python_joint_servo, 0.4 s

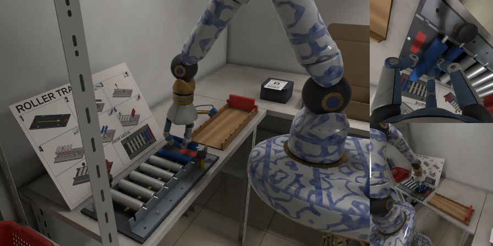R joints -11 22 -10 126 5 29 -81, 440 6 64, 6 -2 -100, 20 98 -1, 15, tips 0 -28 146, 0 6 145, -11 6 142. Torso joints 509. Base. Camera 186 778 562, 26 -85 -46, -96 -29 -2
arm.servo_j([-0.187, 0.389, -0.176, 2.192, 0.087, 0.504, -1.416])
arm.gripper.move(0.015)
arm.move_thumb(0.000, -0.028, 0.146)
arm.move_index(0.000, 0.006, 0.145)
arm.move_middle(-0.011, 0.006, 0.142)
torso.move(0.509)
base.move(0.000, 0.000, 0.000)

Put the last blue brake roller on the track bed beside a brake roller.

arm.servo_j([-0.176, 0.402, -0.156, 2.228, 0.089, 0.435, -1.438])
arm.gripper.move(0.000)
arm.move_thumb(0.000, 0.001, 0.132)
arm.move_index(-0.008, -0.018, 0.132)
arm.move_middle(-0.004, -0.008, 0.135)
